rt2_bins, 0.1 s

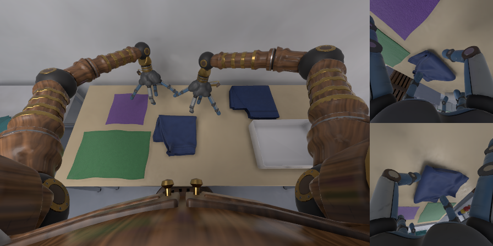R 617 -84 945, -27 15 -95, -83 46 31, 79, tips 0 -50 179, 146 0 157, 0 49 179, -145 1 159. L 693 171 937, -38 -9 -92, 93 -1 -38, 80, tips 0 50 179, 146 0 158, 0 -50 179, -146 1 157. Base. Camera 104 -2 1705, 46 -1 -89, -3 -100 0

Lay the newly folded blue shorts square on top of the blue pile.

0 137 126 128 131 130 137 147 128 127 128 128 128 128 128 129 128 128 128 128 129 127 129 128 127 119 148 128 129 128 128 128 128 128 128 128 128 128 128 128 128 128
